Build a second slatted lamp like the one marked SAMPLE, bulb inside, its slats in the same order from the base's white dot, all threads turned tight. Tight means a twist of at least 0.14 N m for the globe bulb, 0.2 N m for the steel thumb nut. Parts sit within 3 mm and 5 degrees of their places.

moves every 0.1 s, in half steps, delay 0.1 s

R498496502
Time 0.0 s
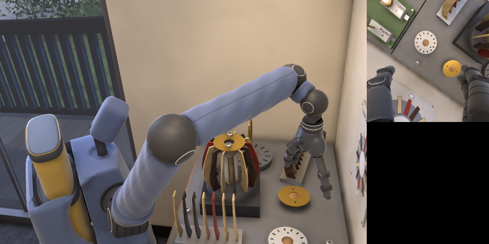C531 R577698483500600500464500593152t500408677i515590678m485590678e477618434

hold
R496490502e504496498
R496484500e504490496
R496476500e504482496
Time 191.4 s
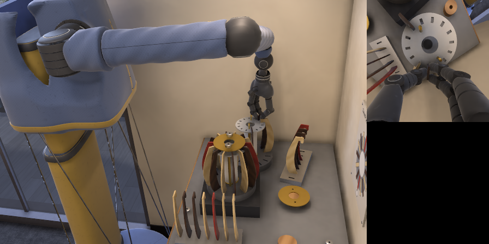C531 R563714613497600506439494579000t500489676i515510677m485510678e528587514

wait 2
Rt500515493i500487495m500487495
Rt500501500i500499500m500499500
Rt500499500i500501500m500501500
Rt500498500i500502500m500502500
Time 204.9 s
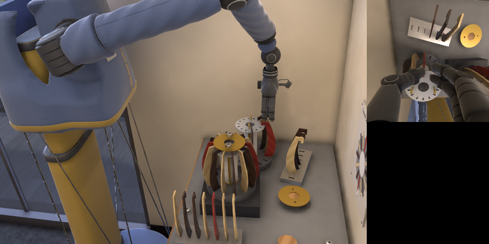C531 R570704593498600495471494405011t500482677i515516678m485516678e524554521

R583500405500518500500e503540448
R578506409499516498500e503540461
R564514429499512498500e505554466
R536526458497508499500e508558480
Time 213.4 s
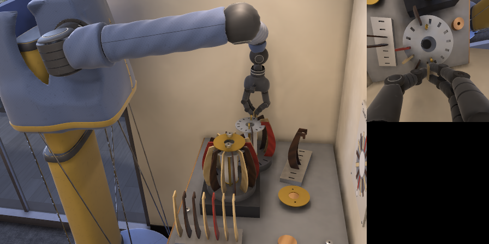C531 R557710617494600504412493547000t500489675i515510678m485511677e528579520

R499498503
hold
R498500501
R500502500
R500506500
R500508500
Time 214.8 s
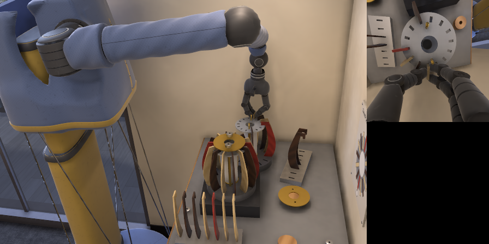C531 R557713617495600504412493547000t500490675i515510678m485511677e529582520

hold
Rt500522488i500479490m500481491
Rt500510496i500491497m500492497
Rt500499500i500501500m500501500
Rt500498500i500502500m500502500
Rt500497500i500503500m500503500
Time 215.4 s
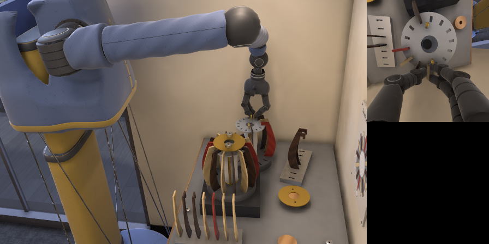C531 R557714617495600504412493547002t500488676i515512678m485512678e529582520

Rt500497500i500503500m500503500
hold
Rt500498500m500501500
hold
R499496503
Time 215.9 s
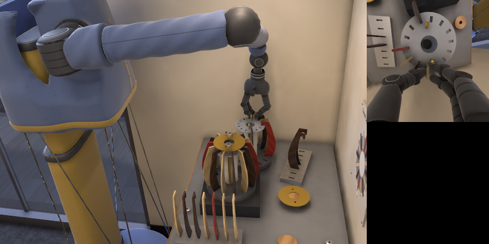C531 R557713617495600504412493547007t500485676i515515678m485515678e529582520

R499494503t500498500
R499488503
R498480501t500499500
R496464501i500501499
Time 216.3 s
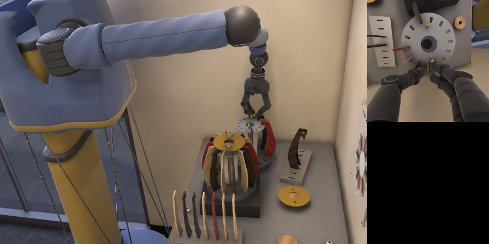C531 R557712617495600505412493547009t500484676i515515678m485515678e529581520

R498450501i500501500m500501500
R521444480497476499500t500499501
R545446452497446499500i500501500e490436495
R563460433500426500500e489438493
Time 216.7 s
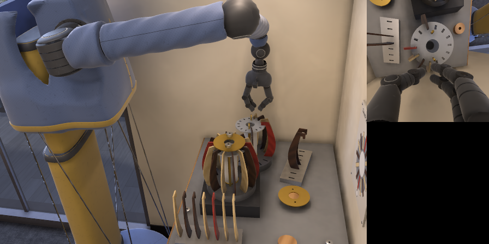C531 R560702614495600503407494535010t500483676i515516678m485516678e528574519

R568480427500420500500e490452497
R570494427500418500500e493464505
R570496427499416498500e493464511
R570496427499416498500
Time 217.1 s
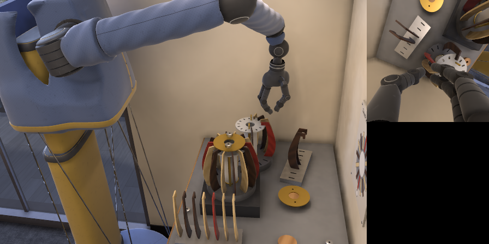C531 R575699598494600500403494477011t500482677i515516678m485516678e525562517

R570498427499416498500
R569506425499416498500
R565522431499422496500e505522496
R554538443499434496500e512560481
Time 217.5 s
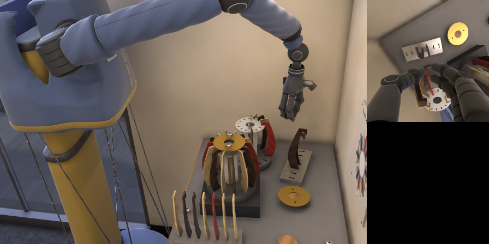C531 R591700581495600496435494424011t500482677i515516678m485516678e524555520

R530548466499460498500e514574478
R509542488e511566483
R497524503e507546491
Re504522501
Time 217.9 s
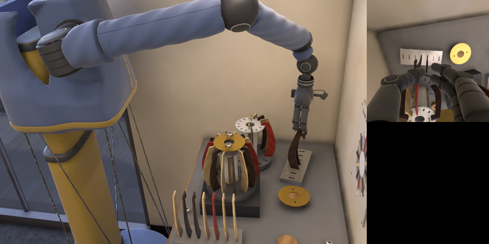C531 R597709574497600496455495411011t500482677i515516678m485516678e526567515

R495498504
hold
hold
hold
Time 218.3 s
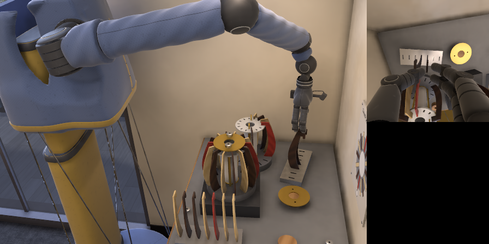C531 R596709575497600495455495411011t500482677i515516678m485516678e526569514

hold
R498498501
hold
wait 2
R501514502
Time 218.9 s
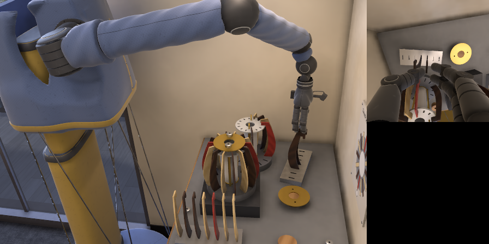C531 R597710574497600495455495411011t500482677i515516678m485516678e526569514

R500530500
R498536501501500502500
R499528503
R497516503
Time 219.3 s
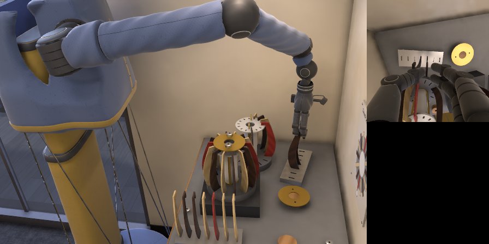C531 R597715574497600496455495411011t500482677i515516678m485516678e527573515

hold
Rt500499500
R499496503
hold
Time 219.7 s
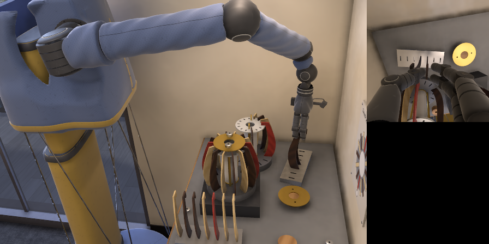C531 R597717574496600496455495411011t500483676i515516678m485516678e527575515

Rt500499500
Rt500504500i500496500m500496500
hold
Rt500504500i500496500m500496500
Rt500504500i500495500m500495500
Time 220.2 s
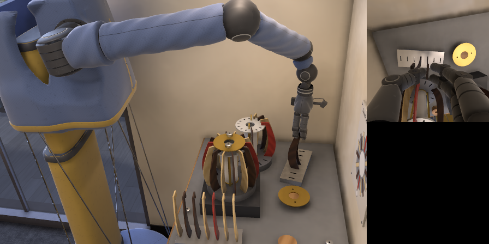C531 R597717574496600496455495411006t500485676i515514678m485514678e527575515

Rt500504500m500495500
Rt500501500i500499500m500499500
Rt500511495i500492496m500492496
Rt500521488i500484492m500484492
Rt500529483i500478489m500478489
